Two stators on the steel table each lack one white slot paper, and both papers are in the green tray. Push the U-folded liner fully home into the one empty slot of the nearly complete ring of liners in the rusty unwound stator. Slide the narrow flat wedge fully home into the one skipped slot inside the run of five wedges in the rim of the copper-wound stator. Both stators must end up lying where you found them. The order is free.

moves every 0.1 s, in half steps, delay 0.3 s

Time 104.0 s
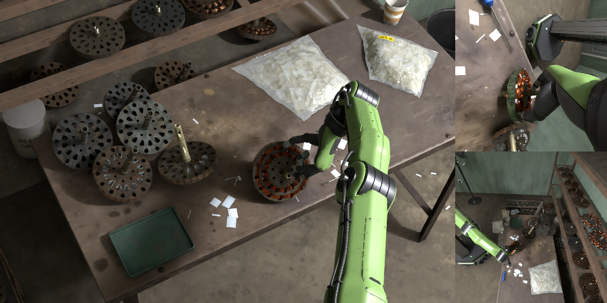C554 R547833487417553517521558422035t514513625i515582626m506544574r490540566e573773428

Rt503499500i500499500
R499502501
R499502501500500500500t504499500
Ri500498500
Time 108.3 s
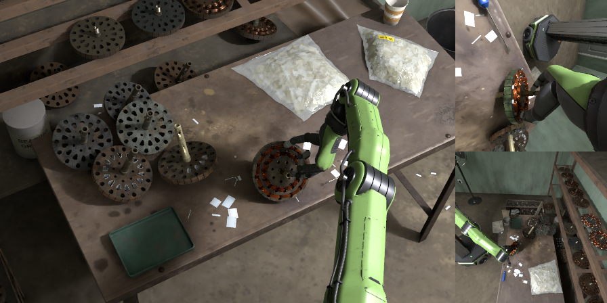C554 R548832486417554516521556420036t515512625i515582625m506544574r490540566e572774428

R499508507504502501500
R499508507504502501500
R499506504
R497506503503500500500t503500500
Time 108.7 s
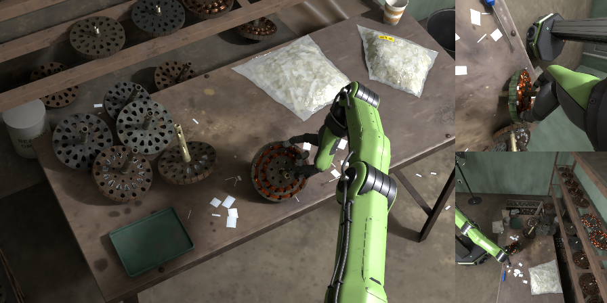C554 R547833488417552518520560422036t515512625i515582625m506544574r490540566e573773428

R497506506503500500500t504500500
R497506503t505500500
Rt506500500
Rt507500500
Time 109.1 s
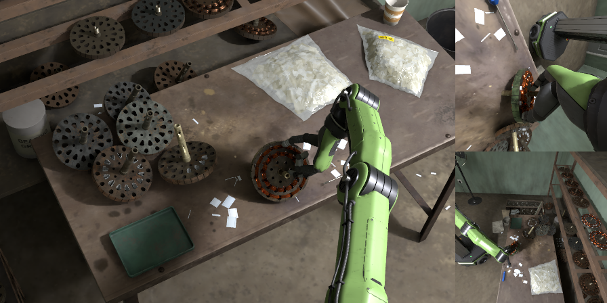C554 R547834489416551521519562424036t512512624i515582625m506544574r490540566e573774428

Rt508501500
hold
R500498497496500499500t509501501
R500494494494498497500t509501501
R500492492493498496500t508501501
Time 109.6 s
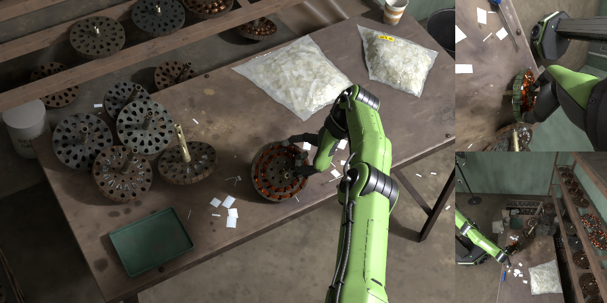C554 R547835489416550521519563425036t512512624i515582625m506544574r490540566e574774428

R501490490490498496500
R503488489490498496500
R503488489491498497500
Rt498501500
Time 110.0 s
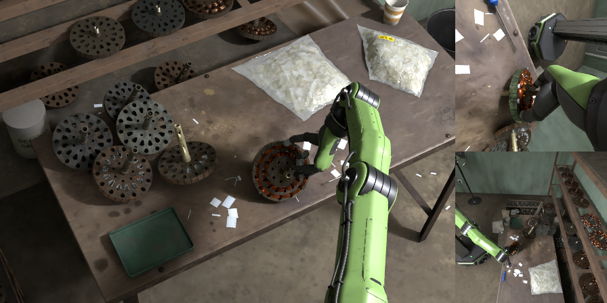C554 R547833488417552519520560423036t518512625i515582625m506544574r490540566e573773428

R500496497497500500500t495500500
Rt495500500
R499500499
hold
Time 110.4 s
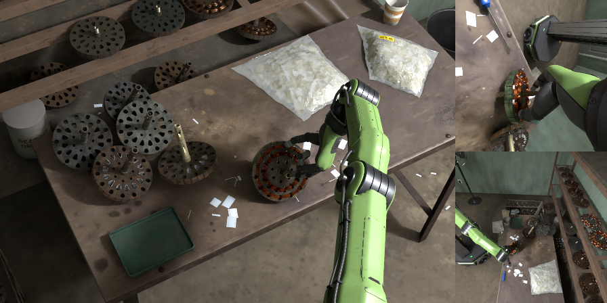C554 R548832486417554516522556420035t519513625i515582625m506544574r490540566e572773428

R500500500
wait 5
R500504500504498510500t499496500i500503500
R500510497509496517500t499495500i500504500
R499514499507498515500
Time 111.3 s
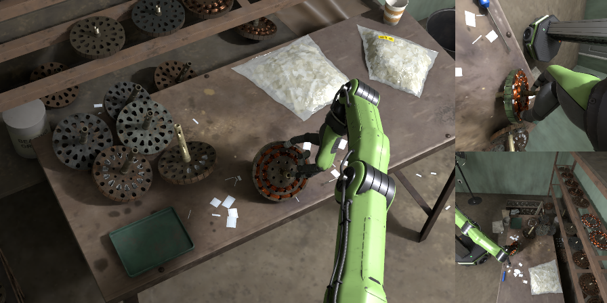C554 R548832486418554516522556420035t516513625i515582625m506544574r490540566e572773428

R497512503507500510500
R496510504506502506500
R496510504503504503500
R497508506503504500500
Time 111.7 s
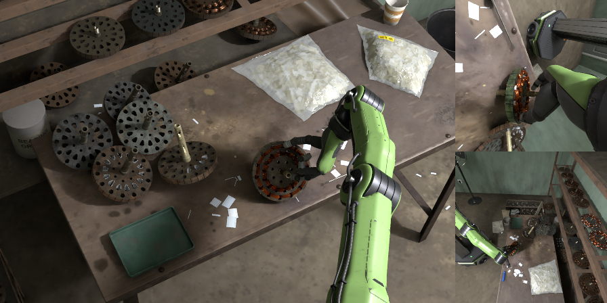C554 R547833486413546517517562423041t515508625i515586625m506544574r490540566e575774427

R497506506503504500500
R497506506t501499500
R497506506500502497500t503499500
R497504503500502497500e497500500
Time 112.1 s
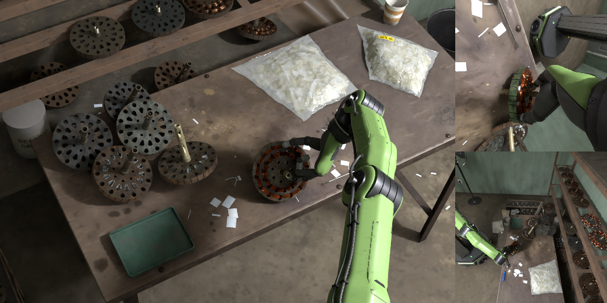C554 R547835487412544520515564425042t513508625i515586625m506544574r490540566e576775427

Rt506498500
Rt507499500
Rt507499500
Rt508500500
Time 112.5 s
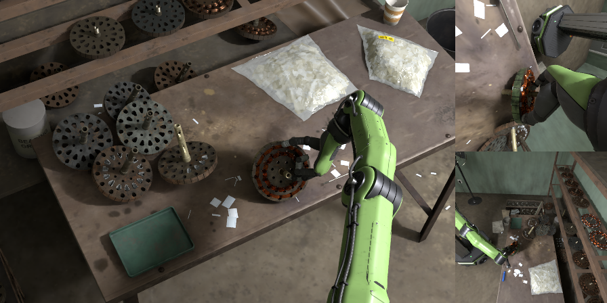C554 R547836488413544522514565425042t511508624i515586625m506544574r490540566e576776427

hold
Rt508500501
Rt509500501
hold
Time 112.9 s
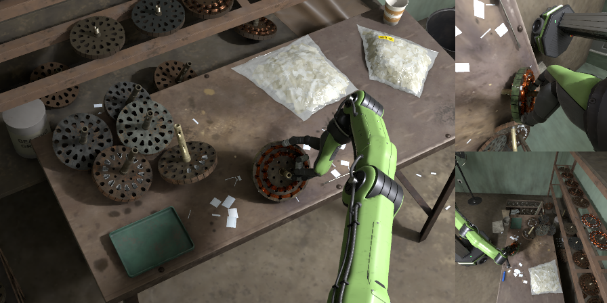C554 R547836488413544522514565425043t512507624i515586625m506544574r490540566e576775427

Rt509500500
Rt509500500
R499500499497498500500t509500500
R500496494497496500500t510501501
R501492490494494500500
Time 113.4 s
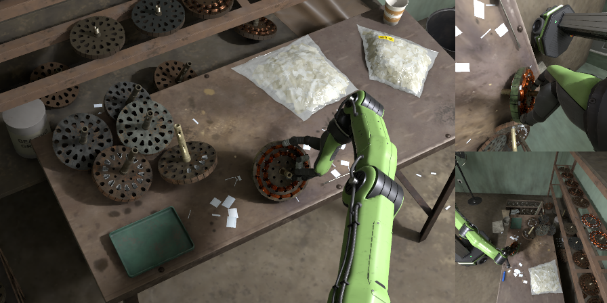C554 R547836488413544522514565425043t513507624i515586625m506544574r490540566e576775427

R503488489493492499500
R505484486493492499500t504501500
R505482486494492500500t501501500
R504486490t495500500
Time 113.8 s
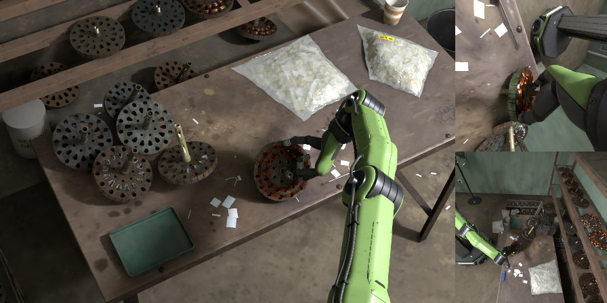C554 R547835487412543519515564425043t519507625i515586625m506544574r490540566e576775427

Rt493500500
hold
R499500499500500500500t497499500
hold
